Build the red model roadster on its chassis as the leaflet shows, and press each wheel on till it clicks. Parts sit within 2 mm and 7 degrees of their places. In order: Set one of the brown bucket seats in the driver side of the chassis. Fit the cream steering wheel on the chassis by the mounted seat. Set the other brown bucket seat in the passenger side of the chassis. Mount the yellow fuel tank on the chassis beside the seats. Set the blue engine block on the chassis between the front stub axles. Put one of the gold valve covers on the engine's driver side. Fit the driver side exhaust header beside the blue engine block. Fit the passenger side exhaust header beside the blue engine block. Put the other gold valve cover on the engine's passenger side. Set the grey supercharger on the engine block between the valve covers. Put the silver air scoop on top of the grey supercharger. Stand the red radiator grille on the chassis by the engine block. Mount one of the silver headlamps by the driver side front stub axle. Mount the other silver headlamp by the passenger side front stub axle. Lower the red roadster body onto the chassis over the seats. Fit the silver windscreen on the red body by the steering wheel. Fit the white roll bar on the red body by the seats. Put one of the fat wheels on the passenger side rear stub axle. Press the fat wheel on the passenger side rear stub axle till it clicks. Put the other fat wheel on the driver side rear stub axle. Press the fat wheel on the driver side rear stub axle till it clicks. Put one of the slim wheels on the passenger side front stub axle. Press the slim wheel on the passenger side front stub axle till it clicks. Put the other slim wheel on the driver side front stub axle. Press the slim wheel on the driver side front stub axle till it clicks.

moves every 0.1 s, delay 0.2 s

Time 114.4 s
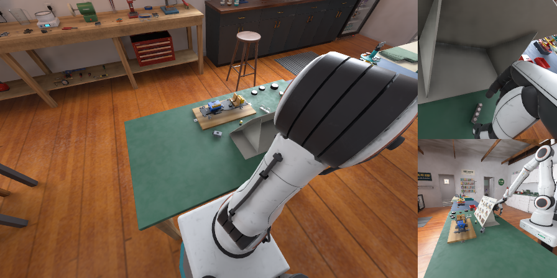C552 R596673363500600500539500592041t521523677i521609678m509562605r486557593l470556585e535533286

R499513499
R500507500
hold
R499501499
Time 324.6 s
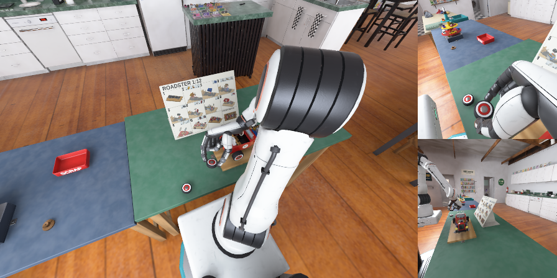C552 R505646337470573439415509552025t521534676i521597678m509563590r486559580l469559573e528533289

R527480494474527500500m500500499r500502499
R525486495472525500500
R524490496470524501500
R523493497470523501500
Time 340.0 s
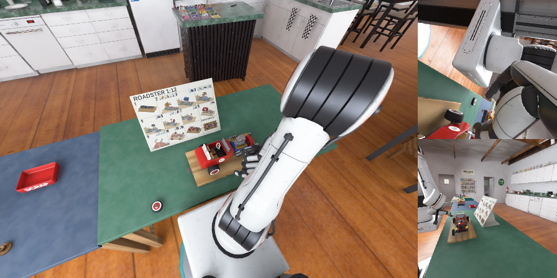C552 R522647330417555499504505400039t521525677i522608678m509562606r486557594l469555585e535535297

R460497490500473499500
R461498490501473498500
R460500490502473498500
R460501489501474499500
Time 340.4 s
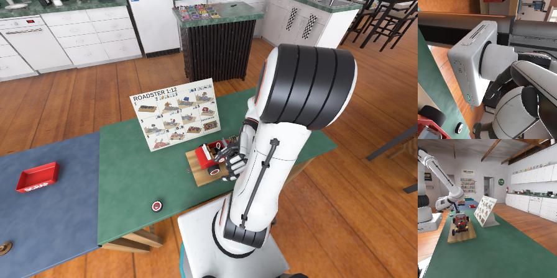C552 R507646324425558469541505409039t521525677i522608678m509562606r486557594l469555585e525534297

R460502489501475499500
R459503489502475499500
R457504488502474499500
R457506487502475499500
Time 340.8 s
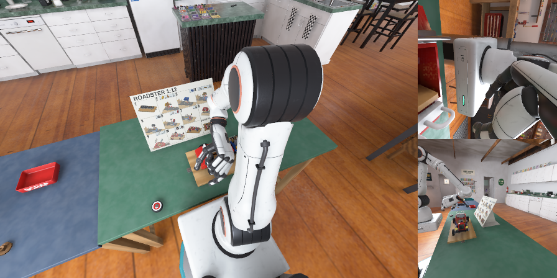C552 R488647318448562440578504437039t521525677i522608678m509562606r486557594l469555585e515535299

R456508487503475499500
R455511486503475499500
R452514484503475499500
R450517483503475500500
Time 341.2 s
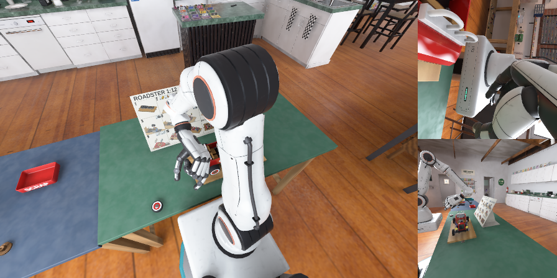C552 R473650312474565428595503468039t521525677i522608678m509562606r486557594l469555585e501538301

R449522483503476500500
R451527482503477500500
R460529485503481501500
R471528489502487502500
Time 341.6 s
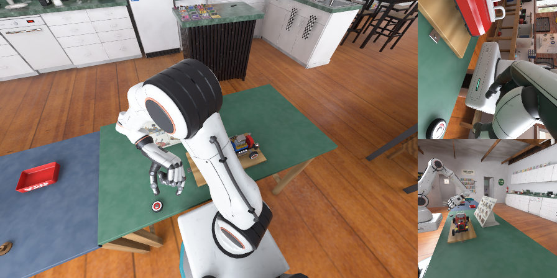C552 R453658305505568427600500507039t521525677i522608678m509562606r486557594l469555585e480547301

R483524494501492502500
R492518497501497502500
R497510499501499502500
R500503500
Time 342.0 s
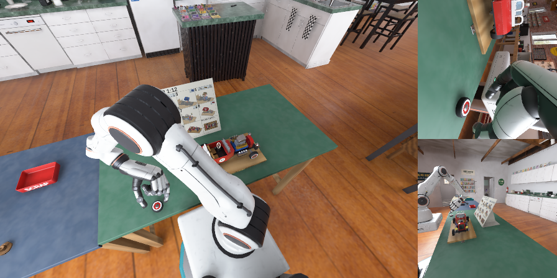C552 R442670300520569430596499526039t521525677i522608678m509562606r486557594l469555585e469554300

hold
hold
hold
hold
